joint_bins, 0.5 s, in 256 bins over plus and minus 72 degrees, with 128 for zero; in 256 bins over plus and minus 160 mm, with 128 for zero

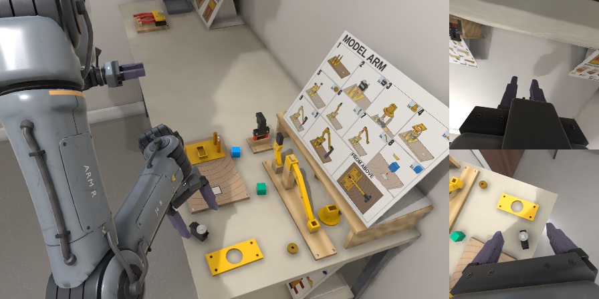R joints -2 45 -59 125 -33 -101 -26, 221 -232 102, 27 -42 -87, -83 -55 0, 89. L joints -44 39 -34 76 75 38 -115, 177 434 111, 100 0 0, 0 100 -1, 29. Torso joints 562. Base. Camera 140 -680 793, 21 67 -71, 95 -30 1

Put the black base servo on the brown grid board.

139 128 109 126 142 127 126 182 128 128 128 128 128 128 128 78 128 128 128 128
